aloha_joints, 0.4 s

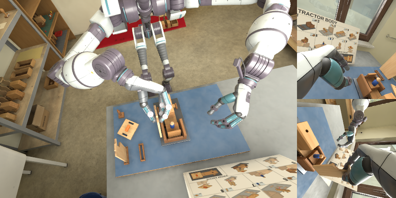R joints 117 41 -58 104 74 -59 -46, 854 -56 263, 74 1 -67, 0 100 1, 4, tips 21 44 154, 29 67 156, 5 69 154. L joints 140 59 -108 99 110 -24 48, 855 172 150, 0 -77 -64, -100 -1 0, 23, tips 21 -36 153, 30 -80 155, 6 -80 155. Torso joints 270. Base. Camera 1094 -40 771, -54 -6 -84, 15 97 -17
[2.443, 1.023, -1.887, 1.728, 1.912, -0.415, 0.837, 0.20, 0.021, -0.036, 0.153, 0.030, -0.080, 0.155, 0.006, -0.080, 0.155, 2.042, 0.721, -1.021, 1.821, 1.296, -1.036, -0.795, 0.03, 0.021, 0.044, 0.154, 0.029, 0.067, 0.156, 0.005, 0.069, 0.154, 0.270, 0.000, 0.000, 0.000]

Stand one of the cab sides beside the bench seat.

[2.443, 1.024, -1.887, 1.728, 1.912, -0.415, 0.837, 0.19, 0.021, -0.036, 0.153, 0.030, -0.079, 0.155, 0.006, -0.080, 0.154, 2.040, 0.701, -1.025, 1.841, 1.264, -1.043, -0.754, 0.00, 0.022, 0.055, 0.151, 0.029, 0.058, 0.153, 0.006, 0.066, 0.153, 0.270, 0.000, 0.000, 0.000]
